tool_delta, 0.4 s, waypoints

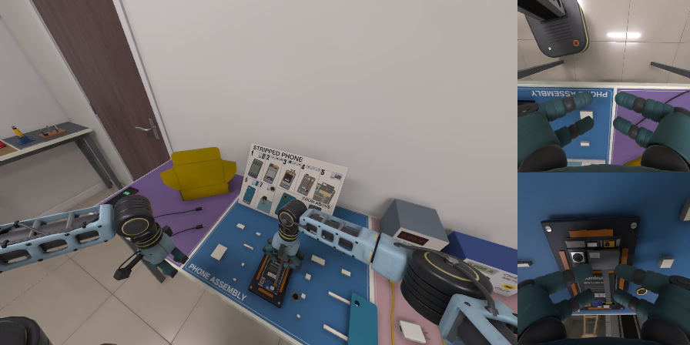R 80 617 293, -9 98 -15, 88 1 -47, 24, tips 19 -20 109, 19 20 109, -19 20 109, -19 -20 109. L -262 515 236, 0 100 0, -90 0 43, 24, tips 18 20 109, 19 -20 109, -19 -20 109, -19 20 109. Base. Camera 646, 0 61 79, 100 0 0

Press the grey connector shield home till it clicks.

R500501504500500500485t500508500i500492500m500492500r500508500 L500499500500499500501t500501500i500500500m500500500r500500500 B500500500
